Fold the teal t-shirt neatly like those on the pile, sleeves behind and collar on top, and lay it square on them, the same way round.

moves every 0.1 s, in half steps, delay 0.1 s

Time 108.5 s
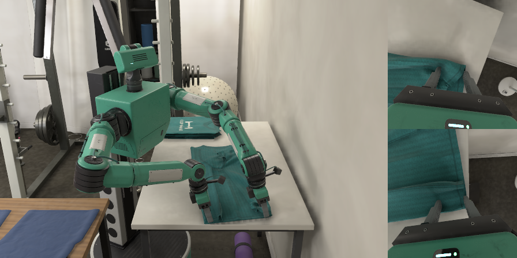C523 R513715527526597502510500401055e419638484 L569714535526597503510501401056e530640620

L500504502
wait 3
L501504504500500500500
L501504504502500500500
L500504502504500499500
L498504502
L498506502
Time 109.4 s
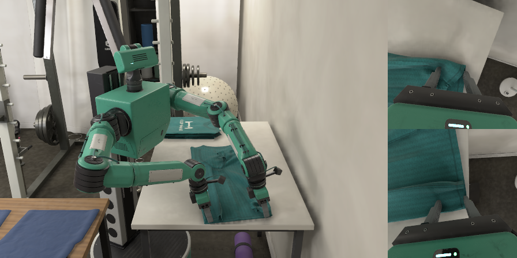C523 R513715527526597502510500401055e419638484 L569714534526596506510503401057e528641618

L501504504498500500500
R499504504500500500493 L499504504498500500492
R499504506 L499506506
R500506508500500500493 L498506509500500500496
R500504508 L498504509
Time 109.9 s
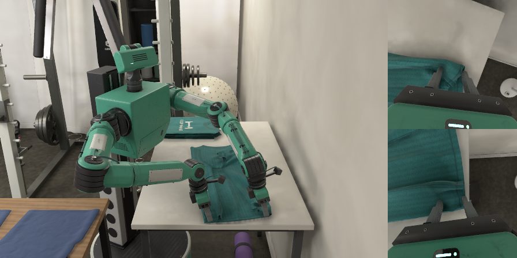C523 R513715527526597502510499401044e419638484 L570714535526596506511503401045e529641619

R498504509500500502496 L498504509498500500495
R498506509 L498506509
R498504509500500500494 L498506511498500502494
R498504511
R498506509502500500496 L498504509500500500496
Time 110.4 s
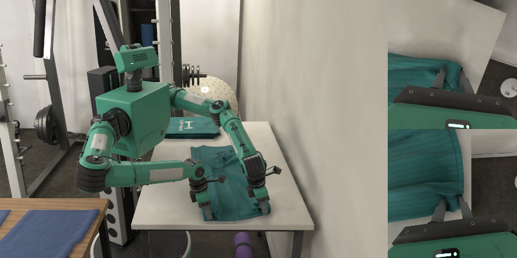C523 R512715529526596502510499401034e420638484 L569714537525597505511503401034e531640621

R498506509 L498504509
R498506509500500502493 L498506509500500500495
R498506511 L498506511
R498504511500500502495 L500504510498500500494
R498504511 L500504510
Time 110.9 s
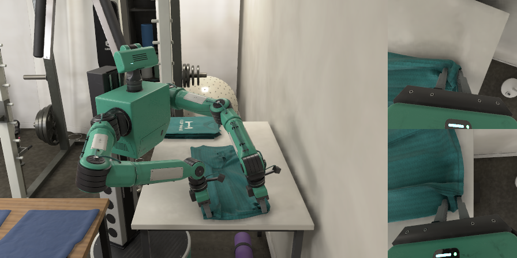C523 R512715530526597502510499401020e421638484 L569714538526597506511503401020e533638623

R498506509500500500494 L500506508500500500494
R498506509 L498506509
R498506509502500500495 L498506509500500500495
R498504511 L498504511
R498506511500500502494 L498506511500500500494
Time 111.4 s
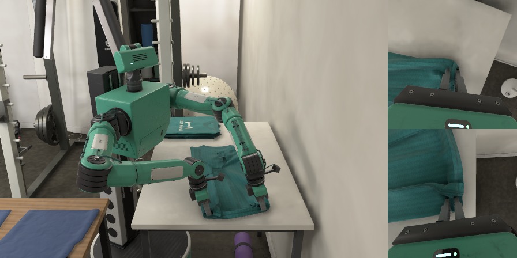C523 R512715532527596502510500401011e421638484 L569714539526596505511503401012e535637624

R498506511500500502494 L500506510500500500494
L500506508
hold
R497506505 L499504504
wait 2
L499506504
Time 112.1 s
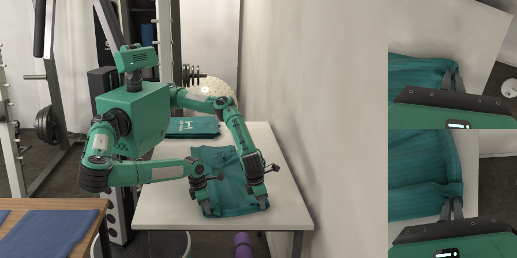C523 R512715533526596502510500401007e422638484 L569714540526596505511502401008e535637625

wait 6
R497500505 L499500506
R497492507 L500494508
R498480511 L498482511
R498468513 L498470513498500500500
R497460515 L499460515
R497456515 L497458517498502500500
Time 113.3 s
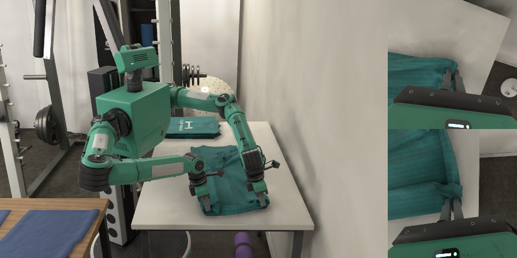C523 R512709535526597503510500401007e422636484 L569709543526597504511502401008e538632629

R497456517 L497456517498502500500
R497458517 L498458519498500500500
R498458519 L498456521498500500500e510470518
R498456521 L498456523498500500500e508466521
R497454525498500500500 L499454525
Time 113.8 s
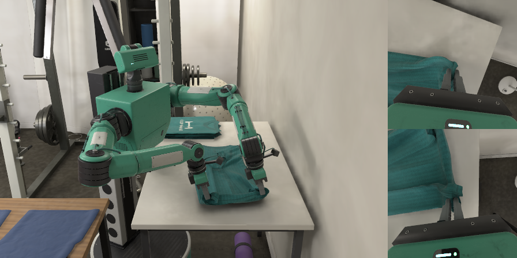C523 R511698539526597503510500401007e422632485 L568697547526597502510500400008e542623635

R495452527e516472507 L497454527496500501500
R498450531498500500500 L496452531
R497450533496500501500 L497448533
R495452536496500501500 L497450535498498500500
R495452536496500499500 L497452535496498501500
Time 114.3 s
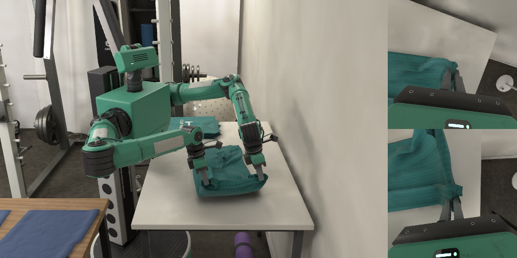C523 R511686546525597500510497401007e427624487 L568685554526597500510497401008e545614645

R495454538496500499500 L497456537496500499500e510466539
R496458540 L495458538
R496462540496500501500 L496460540496500501500
R496462542496500501500 L496464542496500501500
R497464546494500499500 L497464546496500499500
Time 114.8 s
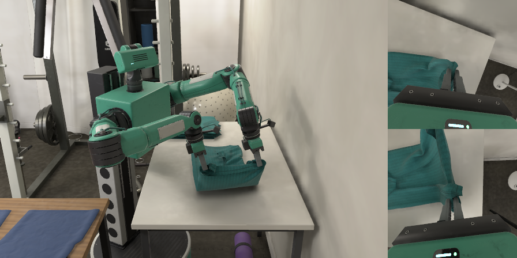C523 R510675556526597497510494401007e433617490 L567674564526597497510494401008e548605657

R495464548494500499500 L495464548494500499500
R494466550494500499500e537462523 L496464550494500501500
R492468553494500499500 L496468552494500501500
R494470552494500499500 L494470552494498499500
R494474552494500501500 L494474552494498499500e506482558
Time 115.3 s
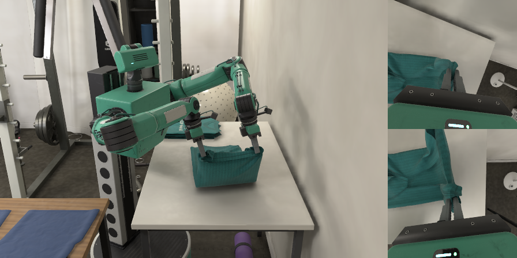C523 R509666569527596491510488401007e443608496 L565666577527596491510488401008e551599673

R494478552494500501500 L494476552494500499500
R494480552494500499500 L494480552494500501500
R493484555494500499500 L495484554494500501500
R493486558494500499500 L495486558494500499500
R492488563494500499500e547466550 L494488562494500499500
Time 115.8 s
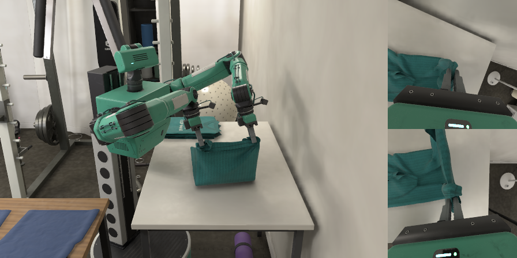C523 R507662582527595486510482402007e455599507 L564661590527595486510483402008e552597690

R492488563494500499500e548464556 L494488562494500499500e500498571
R492490559494500499500e546468554 L493488558494500499500e495498568
R492492553494500499500 L492490553494500499500
R494494540496500499500 L494494540
R495496526496500499500 L497496525496500501500
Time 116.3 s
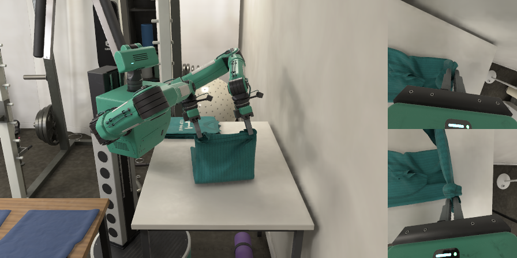C523 R506660597528594480510477403007e466591520 L563659605528594480510477403007e551596706

R496498511498500500500 L496496511
hold
L498498500
hold
hold
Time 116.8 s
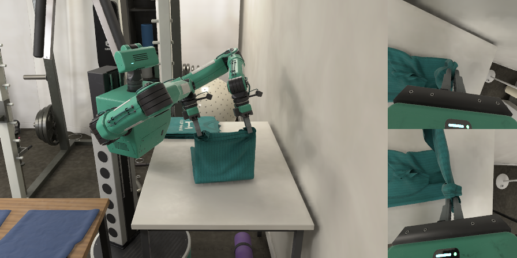C523 R506660598527594479510476403007e467591522 L563659606527594479510476403007e551597709

hold
L498498498
R498498498 L497498496
hold
hold
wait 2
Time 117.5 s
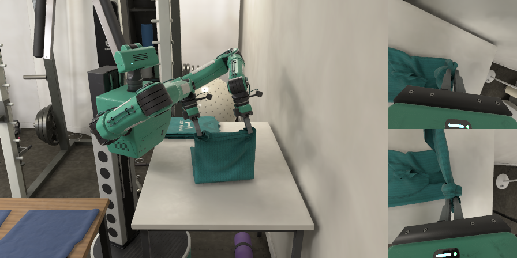C523 R506659598527594480510476403007e467591522 L563659606527594479510476403007e551597709

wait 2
R496500499 L498498498
R497498496 L497498495 B499500502
R498498492500502500500 L498498488500502498500 B498500504
R498498488500504500500 L499498484 B497501506
R497498484500504498500 L498498478500504500500 B496501509
R498498480500504498500 L498498472500504500500 B495501511
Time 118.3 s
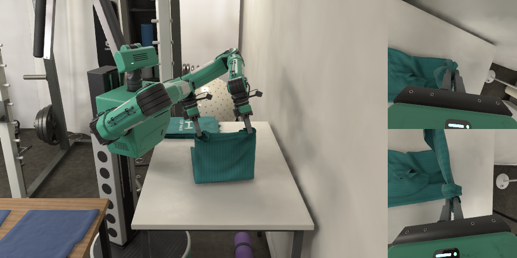C523 R506659598527594480509476403007e466591521 L563659605528594479510476403007e550597708

R498498478500506500500 L500498467500504500500 B494501513
R497498474500506500500 L498498462500506498500 B494501514
R496500472498506500500 L498498458498508498500e502498459 B493501516
R498500468498508500500 L499498453498508500500 B492502518
R497498464500508500500 L498496449500508500500 B491502520
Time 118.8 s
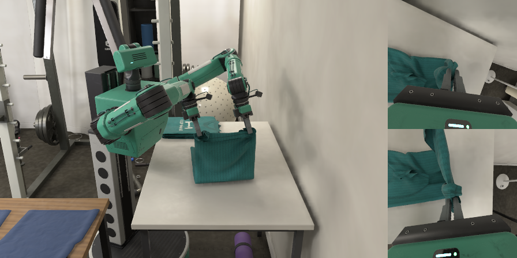C523 R506660598527594479510476403007e467593521 L563659605528594479509476403007e545597708

R497496464500508500500 L498498449500508500500 B490502521
R498498462500510500500e474506473 L499498443500508500500 B490502522
R498498460500510500500e472506473 L498498441498510498500 B490502523
R498498460500510498500e472508471 L500498439498510498500 B489502524
R498498458500510498500 L500498439500510500500 B489502525
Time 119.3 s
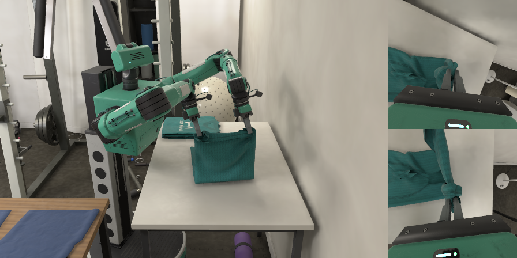C523 R506659598527594480509476403007e466594521 L562659605527594480509476403007e539598708

R498498458498510500500 L498498439500510500500 B489502525
R498498458498510500500 L498498439498510498500e502508440 B489502524
R498500458500510500500 L500500439498510498500e500508441 B489502524
R496498458500510500500 L498496439500510498500e500510439 B489502524
R498498460500510500500 L498498441500508500500e500514441 B489501524
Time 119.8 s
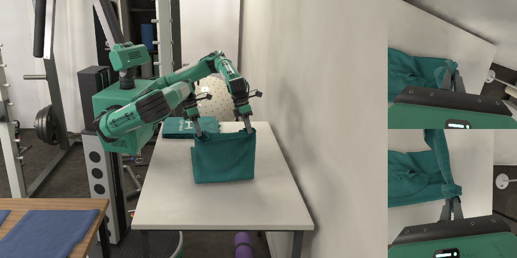C523 R505660598528594480510476403007e465598521 L562659605528594479509476403007e527600706

R499498464498510500500 L501498443498508500500e501514445 B490501523
R499498464498508500500 L499498447498508500500 B491502522
R499498465500508500500 L500498451500508498500 B491502520
R498498470500508498500 L499498455500508498500 B491502519
R496498472500508498500 L498496458498508498500 B492501517
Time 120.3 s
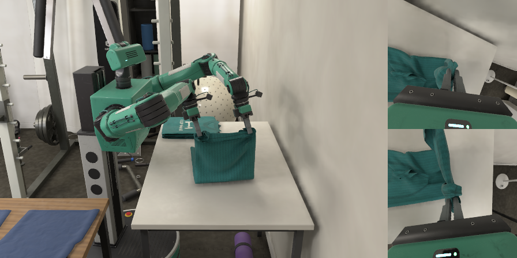C523 R506660598527594480510476403007e465600521 L563659605528594480510476403007e519603704

R497498474500506500500 L498496462498506500500 B493501516
R500498478500506500500 L501498467500506500500 B494501514
R500498482 L500500471 B495501512
R499498486498504500500 L498498478498504498500 B496501509
R498498488 L496498482e498502478 B496501508
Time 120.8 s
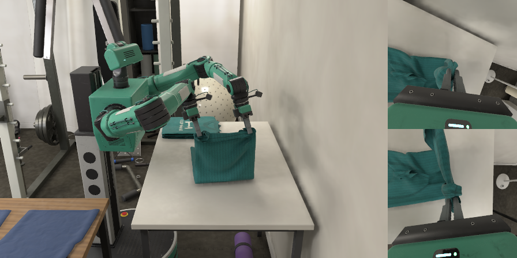C523 R506660598528594480510476403007e465603520 L563659605527594480510476403007e513606703

R497498495 L500496490500502500500 B497501506
R498496498500502498500 L499496496500502500500
Re498496500
hold
hold
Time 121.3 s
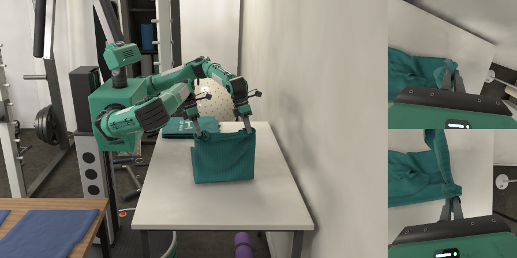C523 R506660598528594479509476403007e464602521 L563659605527594479509476403007e512606702

R496498503500500500500
hold
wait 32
R498498509 L498498509
R497500517498500500500 L497498517498500500500
R495500527494500501500 L495500527494500501500
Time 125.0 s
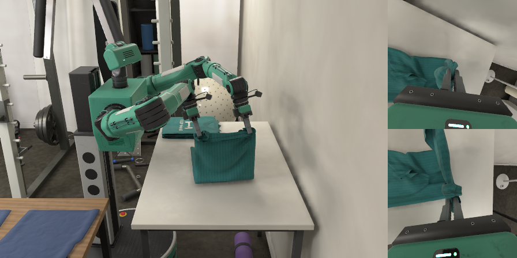C523 R505660599528594479509476403007e465602522 L562659607527594479510476403007e512605704

R495500538492500502500 L493502538494500501500
R493502548492500500500 L493502548492500502500
R492504553492500500500 L492502553492500502500
R493504555492502502500 L493504555490500502500e503504567
R493504555492502502500e542476567 L493504555490500500500
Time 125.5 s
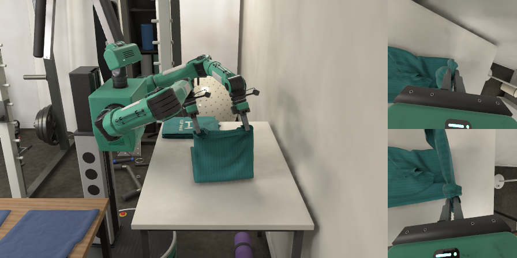C523 R504661611527592472509469405007e476597536 L561660618526592472510469405007e513606720

R493506555492500502500 L493504555492502500500
R492506553492500502500 L492506553492502502500
R493508548492500502500 L495508548492500502500
R495512546492500502500 L495512546492500502500
R493516544492502502500 L495516544492500502500
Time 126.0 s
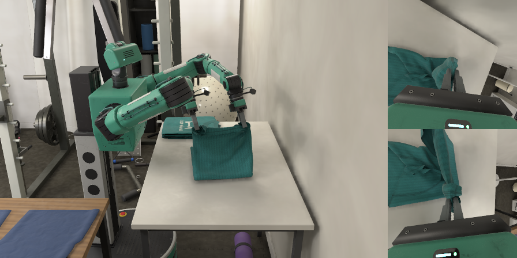C523 R503663624525590466510462408007e485593553 L560663631526590465509462408007e513609736

R493520544492502500500 L493520546492502502500
R493524546492500500500 L493524546492502502500
R493526546492500502500e528502568 L495526546492500502500e490522551
R495528544492500502500 L495528544492500502500
R494530540492500502500 L494528542492500502500
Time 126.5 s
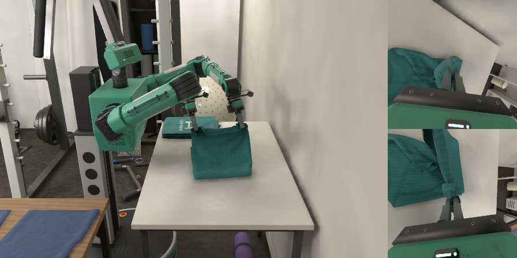C523 R502670636524588459509455411007e493593571 L558669643524588459509456411007e511614751

R493532538494502501500 L493530538492500502500
R493530536494502499500 L495530536492502502500
R495530534494500499500 L495530534492502500500
R494532532494500501500 L496530531494500499500
R494534530494500501500 L496534529494500501500
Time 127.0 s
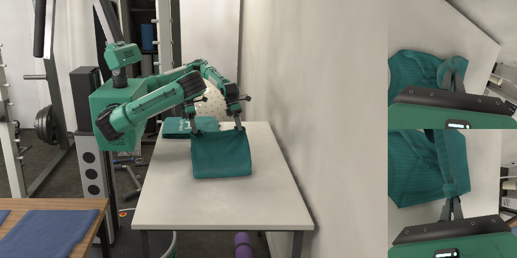C523 R501679645523585453509450414007e498597586 L557678653524585453509450414007e508622763

R495536527494500501500 L495536527494500501500
R495536526494500499500 L495536526494502501500e489524529
R495536526494502499500 L495534526494502499500
R494534522494502501500 L496532521494500499500
R496532519496500501500 L496532519
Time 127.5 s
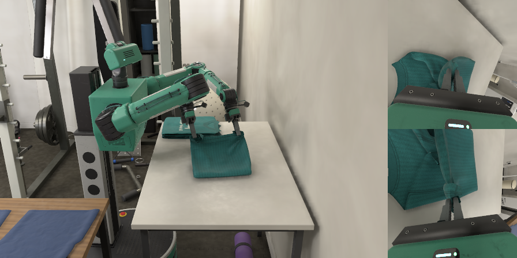C523 R500688652522582448508445417006e501603599 L557687660523582448508445417007e505629771

R497530515496500499500 L495532515496500501500
R496530513496500499500 L497530515496500499500
R497530515496500499500e503518534 L497530515494500499500
R495530515496500499500 L497528515
R496528513 L496528513496500501500
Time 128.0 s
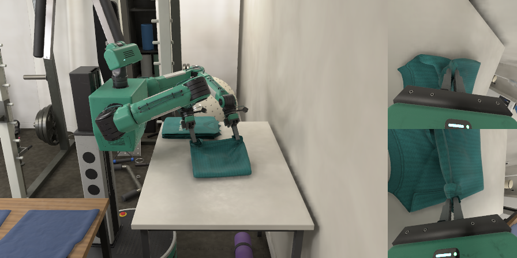C523 R500697657523580444508441419006e502608608 L556696665523580445508442419007e502635775

R496524509498500500500 L498524509496500499500
R497516505498500500500 L497518507
R496510503 L496510503
R498504500 Le502498498
L498500498
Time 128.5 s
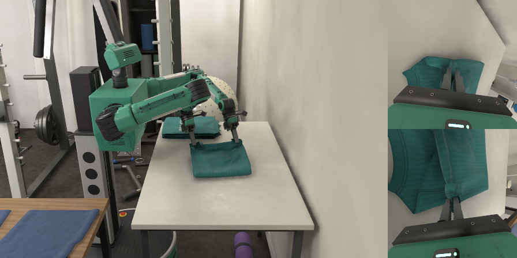C523 R500701659523579443508440420006e503612611 L556701667523579443508440420007e501637777

hold
hold
hold
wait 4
R496502501498500498500 L496500501498500500500
R497504505 L496502503
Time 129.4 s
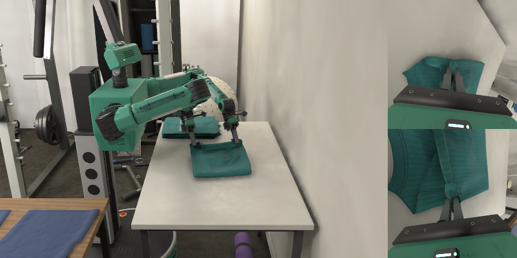C523 R500702659523579443508440421006e503612612 L556701667523579443508440421007e501637777

R496508509498500500500 L495504507498500498500
R496510509498500500500 L496506509498500498500
R494514511496500499500 L495510513
R495516513 L495510515496500501500
R493518516496500499500 L495510515496500499500
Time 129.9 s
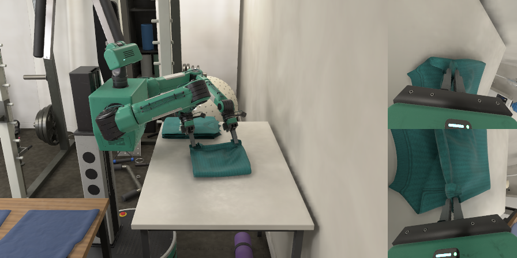C523 R499705662523577441508438422006e503615617 L555703670523577441508438422007e499640780

R495516515 L495510513496498499500
R495514513498498500500 L495510513
R496512511498500500500 L496508511498500500500
R495510507 L497504507498500498500
R495506505498500498500 L497502505498500498500
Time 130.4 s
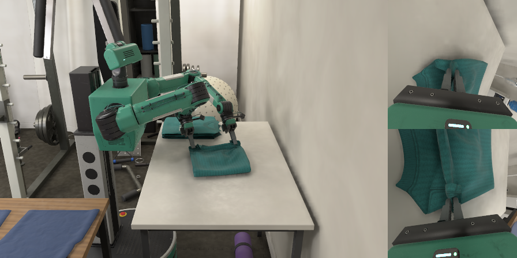C523 R498709666523575439508436424006e502618622 L555706673524575439508436424007e496642784

hold
R497498496500500500507 L497498496500500500507
R499496494 L499496494
R500496492500500500512 L498496492500500500513
R500496492 L498494492
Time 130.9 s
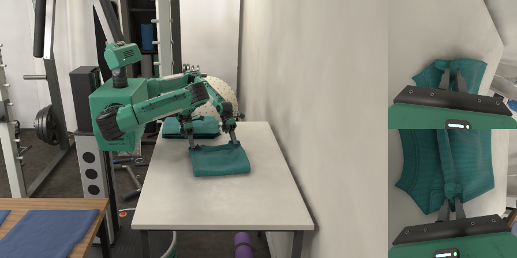C523 R498709665524575438508435424024e502618623 L555706673524575438508435424025e496642784

R498494492500500500505 L499494494500500500506
R497492495 L499492494
R497492496 L497492496
R496492501 L496490499
R495488503 L495488503
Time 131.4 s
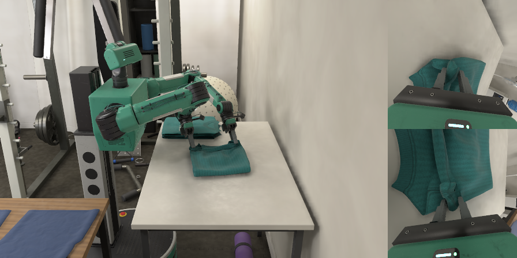C523 R498708664524575438508435424029e502617622 L555704672524575438508435424031e497642783

R493484507 L493482507
R492480512500500500503 L492480512500500500503
R491478514 L490476512
R493476514e497494505 L490476512e490486510
R494474509e495488505 L494474509
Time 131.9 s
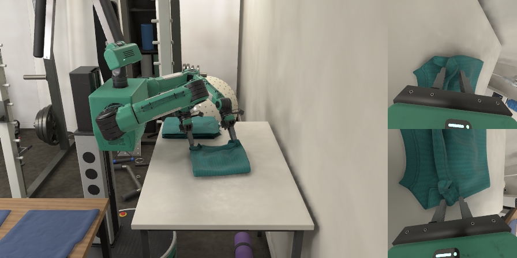C523 R496703668524575438508435424032e501615623 L553699675524575438508435424034e494639786

R495474505502500500503 L495474505
R498472500504500499500 L496474499504500501500
R499470494508500500500 L499470494510500500504
R502466487516500501500 L502466487516500499500
R503462483522498500505 L503466483522500500503
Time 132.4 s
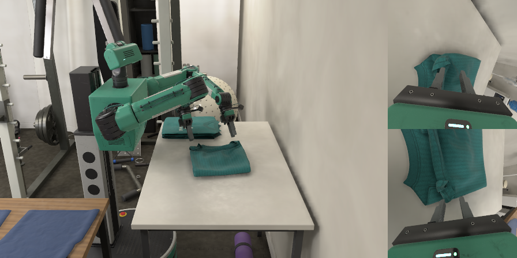C523 R496695668523579443508440420035e501610618 L553692675524579443508440420038e495634785

R505458483527498501500 L504464481529500500500
R504458481531500500500 L504462479531498502500
R506460480533500501500 L504462479533498501500
R506462480533498501504 L504464479533498500504
R504466481529498500500 L504470481531500500500e526450436
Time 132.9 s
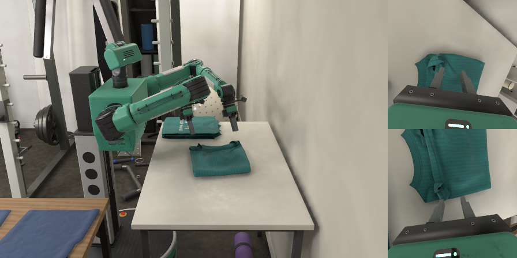C523 R498686664523591465509462408044e502605600 L554684671523590464509461408045e501624774

R503472483524500499500 L503474483525500501500
R502480489518500500500 L502480487518500500500
R501486494513500502500 L500486492512500500500
R499492496
L498496498502500500500
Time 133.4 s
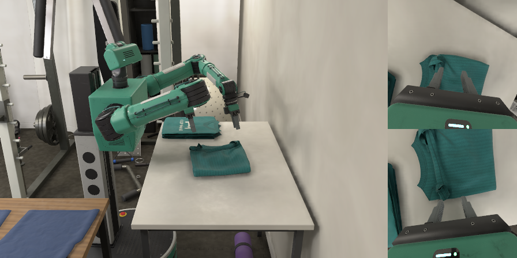C523 R499681661523596482510479403044e501605583 L556679667523595481510478403045e506614761

hold
hold
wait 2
L498500498
hold
hold
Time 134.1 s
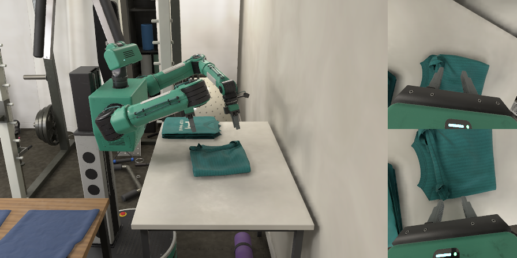C523 R499681661523596481510479403044e501605583 L556679667523596481510479403045e506614761

hold
R499498496502504500500 L499498494502504500500
R498496492504510499497 L498500490504510499497
R500494488506516499500e495494485 L499500486506516499500
R499494486507520496500 L499500486508520498500
R499496484507524496500 L499500484507522496500
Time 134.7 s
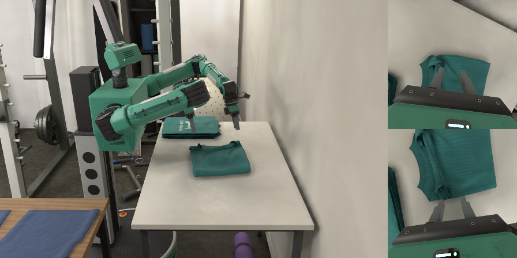C523 R499680659522596482502481402041e500603580 L556680666522596482501482402042e508614758

R498498482508524498500 L498500482505524497500
R500498482508526498500 L498500482507526496500
R500500480507530496500 L498500480508528498500e509498476
R500500478509532496500 L500500478508532498500
R500500478509532496500 L499498476507534496500
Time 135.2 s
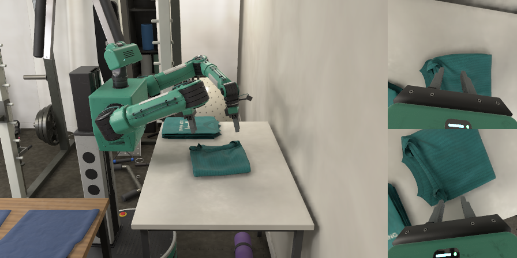C523 R500680654520597484477489403041e499603574 L556680661520597484478488403042e510614753

R499500476508534498500 L499498476509534496500
R500500478508536498500 L497498476509534496500
R499500476510536498500 L499500476507536496500
R499500476509534496500 L499500476507536496500
R501500475507534496500 L499500476508534498500e508498470
